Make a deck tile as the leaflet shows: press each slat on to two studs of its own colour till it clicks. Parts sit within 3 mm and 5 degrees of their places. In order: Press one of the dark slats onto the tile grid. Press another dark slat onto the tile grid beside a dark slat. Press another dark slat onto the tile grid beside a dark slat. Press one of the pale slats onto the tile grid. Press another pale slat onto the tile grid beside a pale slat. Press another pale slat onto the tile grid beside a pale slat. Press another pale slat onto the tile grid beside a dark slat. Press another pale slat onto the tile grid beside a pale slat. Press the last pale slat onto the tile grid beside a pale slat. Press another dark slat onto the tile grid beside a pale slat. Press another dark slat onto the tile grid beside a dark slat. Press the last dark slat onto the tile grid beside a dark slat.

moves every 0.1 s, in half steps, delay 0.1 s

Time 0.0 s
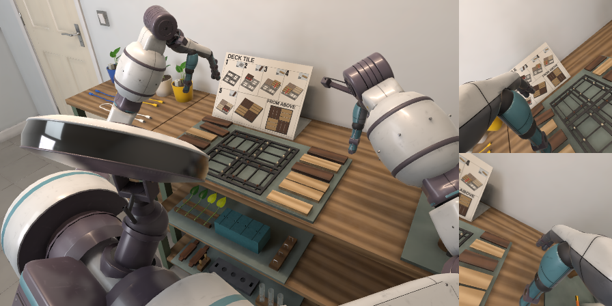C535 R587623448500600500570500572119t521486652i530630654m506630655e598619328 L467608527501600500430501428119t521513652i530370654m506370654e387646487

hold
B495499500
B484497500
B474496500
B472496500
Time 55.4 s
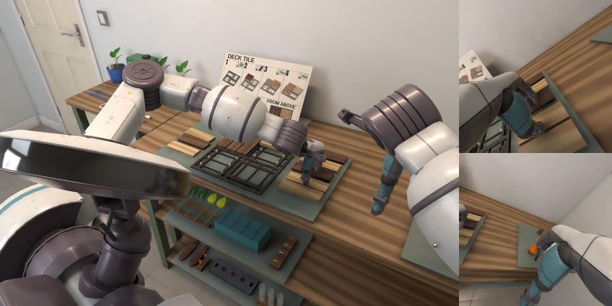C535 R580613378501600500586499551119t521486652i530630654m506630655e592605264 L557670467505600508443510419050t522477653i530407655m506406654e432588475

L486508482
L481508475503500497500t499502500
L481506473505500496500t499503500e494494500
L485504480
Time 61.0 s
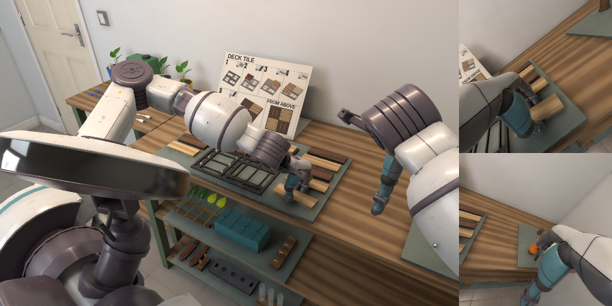C535 R580612378501600500586499551119t521486652i530630654m506630655e592605264 L542674448501600501434501425040t520474653i530414654m506414654e424589477

L501472502501500497500
L500450500i499507499m500504499e489470493
L498446507502500499500
L495460523502500499500
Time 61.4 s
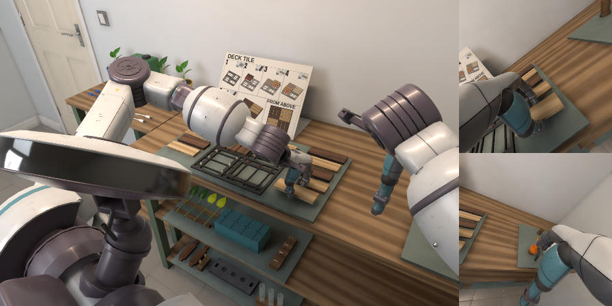C535 R580613378501600500586499551119t521486652i530630654m506630655e592606264 L542667449502600501434502425040t521473653i530413654m506413654e422586477

L490480547503498497500
L484494573505496496500e457508510
L479500591507494496500e449508510
L478500600508494493500e444512510
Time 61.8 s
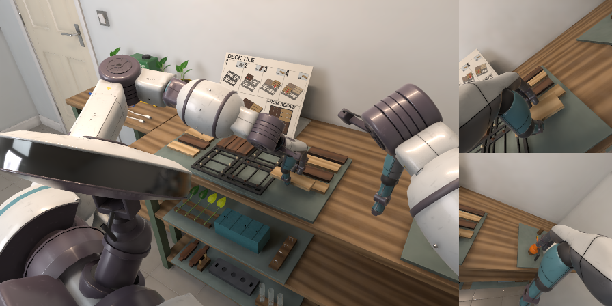C535 R580613378501600500586499551119t521486652i530630654m506630655e592606264 L540663460503600505436506423040t521473653i529413654m506413654e416585477

L477500604508496493500t500488498e440520511
L476500607508496493500e446522509
L476500607508494493500e447516507
L475502605508494493500e453516505
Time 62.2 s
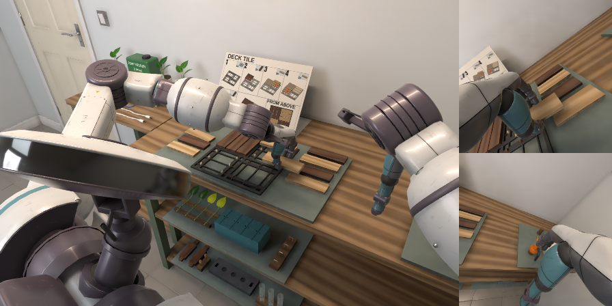C535 R580612378501600500586499551119t521486652i530630654m506630655e592605264 L535663482508599510439513422040t521473653i529413654m506413654e405588479

L477504598508494493500e459520505
L479506591508494493500e466520505
L484512573507496496500e474520504
L490518547505498496500e484514503
